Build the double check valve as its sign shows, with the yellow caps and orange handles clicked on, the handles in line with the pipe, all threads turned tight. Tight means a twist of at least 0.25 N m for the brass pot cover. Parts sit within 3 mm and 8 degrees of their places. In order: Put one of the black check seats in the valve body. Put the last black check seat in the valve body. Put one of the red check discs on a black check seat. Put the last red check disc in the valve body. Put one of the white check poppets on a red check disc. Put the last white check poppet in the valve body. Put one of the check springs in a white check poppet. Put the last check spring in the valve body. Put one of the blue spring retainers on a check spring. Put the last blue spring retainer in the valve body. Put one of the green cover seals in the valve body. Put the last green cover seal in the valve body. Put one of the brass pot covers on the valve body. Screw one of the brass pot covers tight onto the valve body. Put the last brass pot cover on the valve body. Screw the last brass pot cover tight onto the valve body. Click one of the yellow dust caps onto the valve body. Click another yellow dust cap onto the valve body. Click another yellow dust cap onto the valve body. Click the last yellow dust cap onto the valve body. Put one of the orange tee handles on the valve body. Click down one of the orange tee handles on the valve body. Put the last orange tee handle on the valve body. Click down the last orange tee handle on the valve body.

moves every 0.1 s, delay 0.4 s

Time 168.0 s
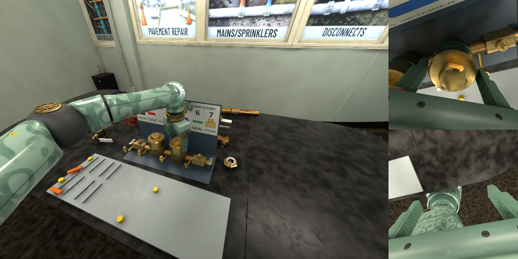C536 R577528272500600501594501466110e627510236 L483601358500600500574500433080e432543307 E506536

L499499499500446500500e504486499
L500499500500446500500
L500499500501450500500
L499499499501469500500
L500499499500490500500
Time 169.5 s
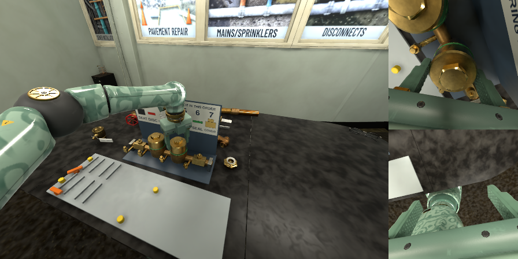C536 R577529272500600501594501466110e627510236 L483601358500600500594500535072e433536307 E506536

L500500499499553500500
L500500499499554500500
L500500499499553500500
L500500499499553500500
L500500499498553500500
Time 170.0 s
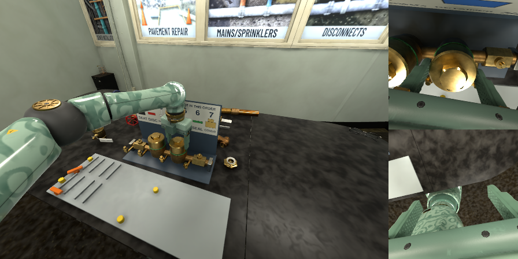C536 R577529272500600501594501466110e627510236 L483601358500600501584501445072e432541307 E506536

L500500499498553500500
L500500499498554500500e502507500
L500500498498554500500
L500500498498553500500
L500500499498550501500
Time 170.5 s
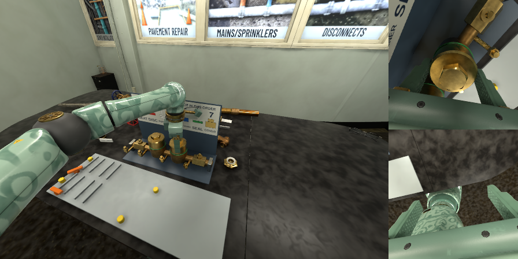C536 R577529272500600501594501466110e627510236 L483601358500600502496502400072e431548307 E506536

L500500499498531501500
L500500499498511501500
hold
hold
L500500499499490502510
